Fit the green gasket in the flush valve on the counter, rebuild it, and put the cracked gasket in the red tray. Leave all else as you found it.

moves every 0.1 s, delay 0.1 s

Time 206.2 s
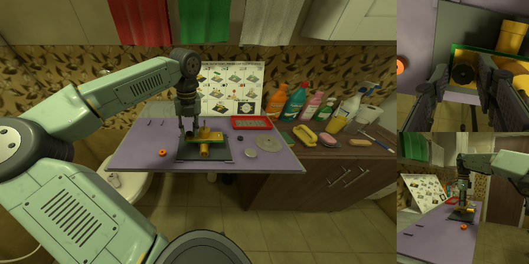C541 R491584348500600500592500538034e430541283

R500500500500447499500e500500500
R500500500499447500500e500501501
R500500500499446500500e501498500
R500500500500446500500e501496498
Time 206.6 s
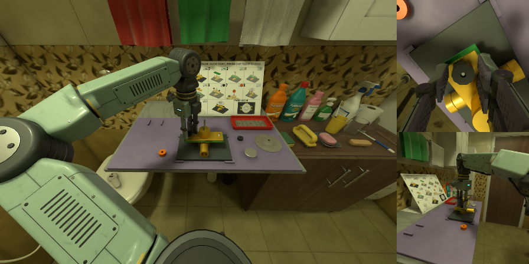C541 R491584348500600500535500594034e431541283

R500500500500450500500e500497498
R500500500500468500500
hold
hold
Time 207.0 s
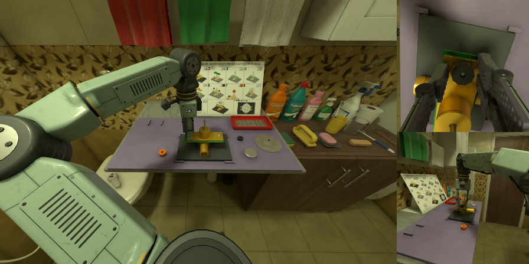C541 R491585348500600500478500598034e431540283

R500500500500500500500
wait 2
R500500500500512500476
R500500499500525500500
R500500499500538500500
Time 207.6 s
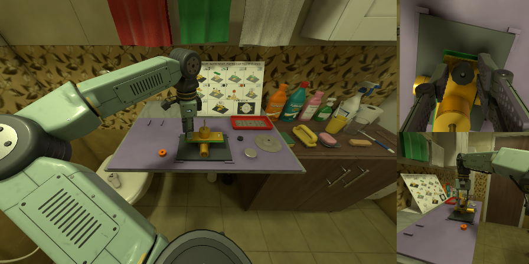C541 R491585348500600500491500600030e430542284

R500500500500548500500e495524512
R500500500500554500500
R500500500500554500500e499511506
R500500500500553500500e500502501
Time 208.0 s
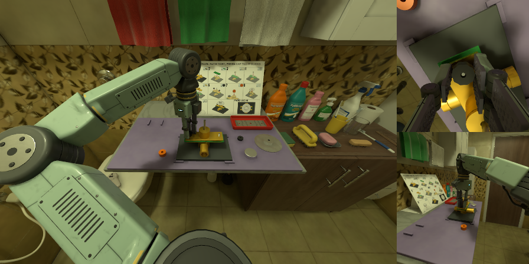C541 R491584348500600500559500580025e429550288

R500500500500554500500e500499499
R500500499500554500500e500497498
R500500499500555500500e500500500
R500500499500555500500e500501501
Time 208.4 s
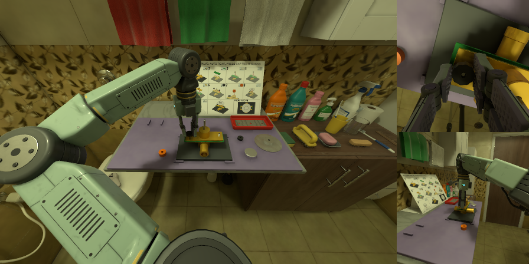C541 R491584348500600500599500512025e429549288

R500500499500554500500e500502501
R500500499500555500500e500498499
R500500499500555500500e500499499
R500500499500554500500e500499499
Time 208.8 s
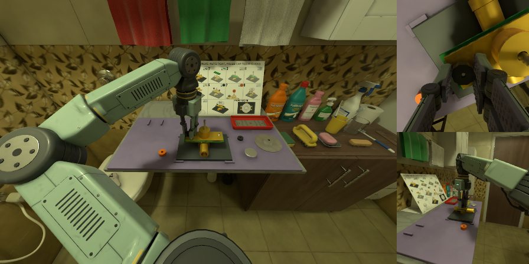C541 R491585348500600500576500435025e429550288

R500500499501553500500e499504501
R500500499501542500500e500498499
R500500500500530501500e500496498
R500500500500524501500
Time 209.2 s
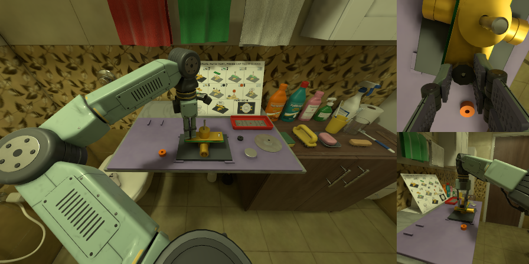C541 R491585348501600500517500401025e429549288

R499500500500524500500e499505502
R499500500500524500500e500496497
R500500500501522500500e500494496
R500500500501517500500
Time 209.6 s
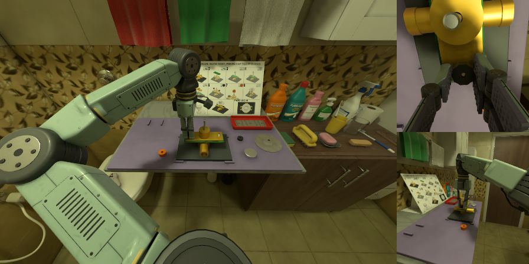C541 R491585348501600500486500401025e429549288

R500500500500512500500
R499500500500509500500
R500500500500498500500
hold
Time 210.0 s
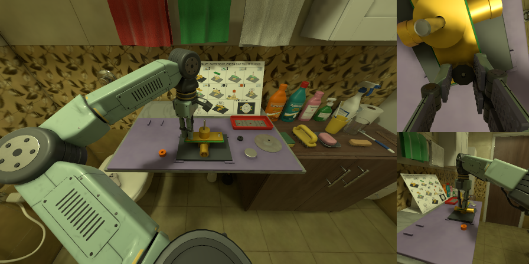C541 R491585348501600500467500406025e429550288

hold
hold
hold
R500500500500500500510
hold
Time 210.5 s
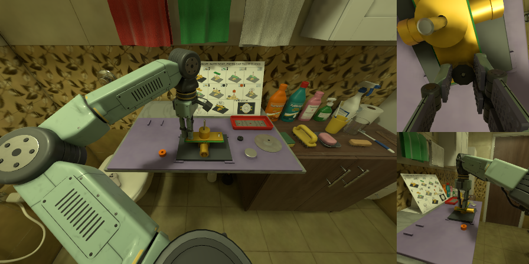C541 R491585348501600500470500405025e429550288

hold
hold
hold
hold
R500487500500498500500
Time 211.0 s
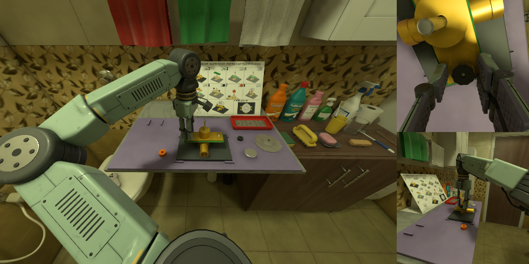C541 R491585348501600500470500405035e429550288

R500472500500497500500
R501460500500497500500
R501458500500497501500
R503466501500497501500
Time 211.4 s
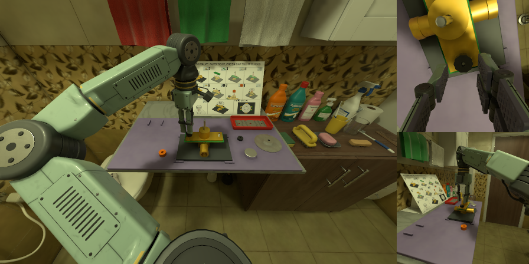C541 R491572348501600500474500404035e433542288

R508478501500497500500
R520490504500497500500
R533498507500497500500
R544501510500497500500
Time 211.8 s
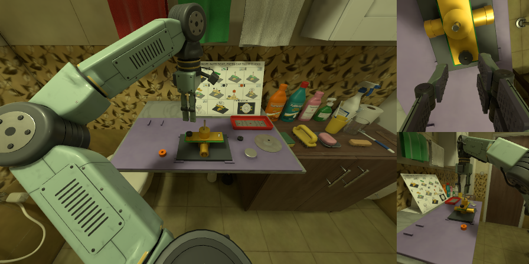C541 R498563350500600500478500402035e439537293

R550501511500496500500
R551500511500495500500
R551500510500495500500e534499530
R551503510501495500500e535504530
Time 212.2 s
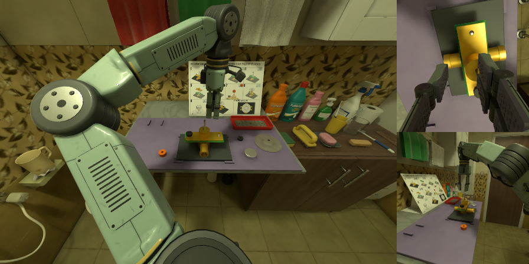C541 R519563354499600499485499401035e454533305

R551508511501495499500
R546517510500494499500
R541527509500494500500
R531538507501495500500e515523522
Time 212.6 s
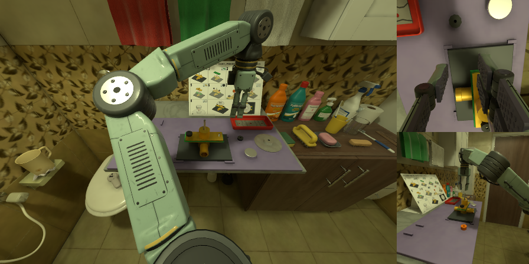C541 R540569359500600499493499400035e469535315

R521544505501495499500e505530520
R510538503501496499500
R504528500
R501514499500499499500
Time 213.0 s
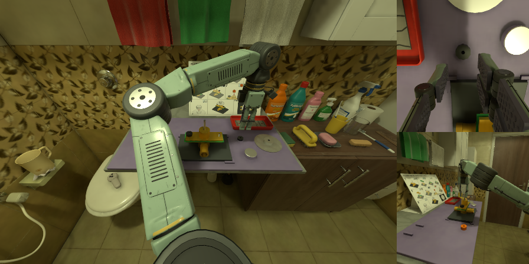C541 R549586361499600500500500400035e470544321

hold
hold
R500500500
R500502500500500500512
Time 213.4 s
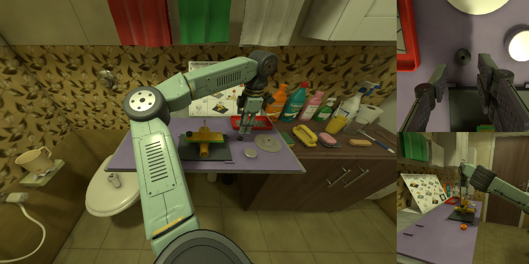C541 R549588361500600500500500400035e469545321

R500511500
R500521500
R500527500
R500527500
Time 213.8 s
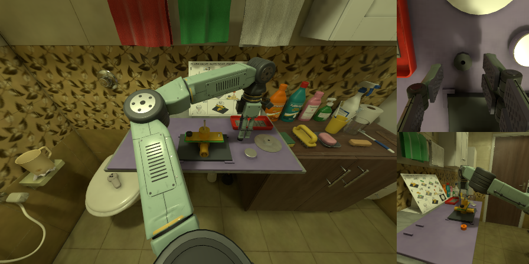C541 R549596361500600500500500400047e468548322

R499521500
R500513500
R500506500
hold
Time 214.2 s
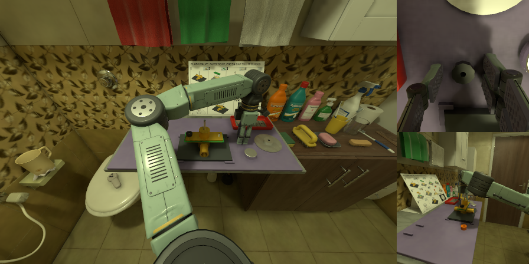C541 R549602361500600500500500400047e467551323

hold
hold
R500500500500500500463
hold
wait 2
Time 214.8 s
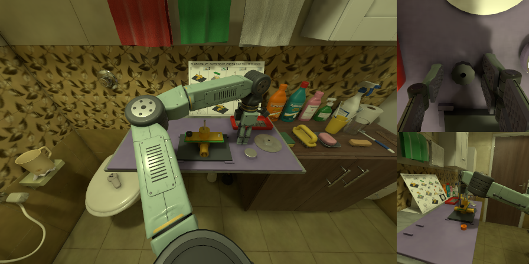C541 R549602361500600500500500400040e467551323

hold
hold
hold
hold
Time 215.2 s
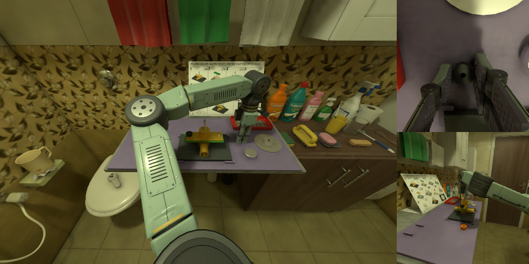C541 R549602361500600500500500400025e467551323

hold
hold
hold
hold
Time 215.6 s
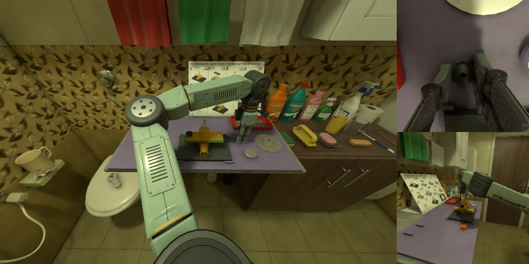C541 R549602361500600500500500400025e467551323

R499490500500488500500
R499479500500475500500
R497470499500464500500
R495468497500457500500e500485493
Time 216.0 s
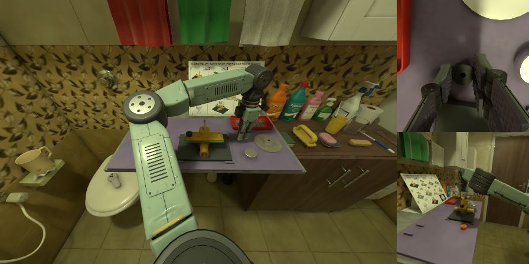C541 R548595360500600500533500406025e467545320

R491468496500452500500e496487492
R488472494500452500500e493489491
R484475493500451500500e490490489
R481480491499452500500e487494490
